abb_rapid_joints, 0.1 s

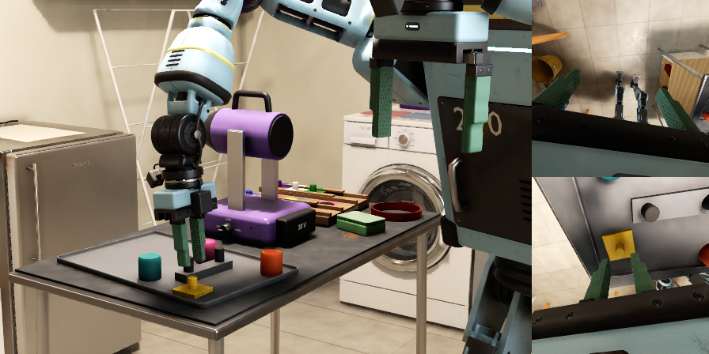R joints -42 145 6 100 -40 29 83, 436 -373 68, -3 11 -99, -95 -31 0, 30. L joints 110 33 -69 83 -89 114 -130, 526 215 360, 0 0 -100, 0 -100 0, 110. Torso joints 484. Base. Camera 1165 781 483, -60 -78 -20, -79 61 0
T_ROB_R: MoveAbsJ [-42.0,145.3,6.4,100.4,-40.2,29.5,83.1], vmax, fine, tool0;
T_ROB_R: g_MoveTo 29.6;
T_ROB_L: MoveAbsJ [109.7,33.4,-68.7,82.9,-89.4,113.8,-129.7], vmax, fine, tool0;
T_ROB_L: g_MoveTo 110.0;
Set_torso [484.3];
Set_base [0.0,0.0,0.0];

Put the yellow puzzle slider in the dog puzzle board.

T_ROB_R: MoveAbsJ [-45.3,143.5,9.0,99.0,-45.0,29.3,86.2], vmax, fine, tool0;
T_ROB_L: MoveAbsJ [109.9,33.3,-68.6,82.9,-89.4,113.9,-129.5], vmax, fine, tool0;
Set_torso [483.4];
Set_base [0.0,0.1,0.0];
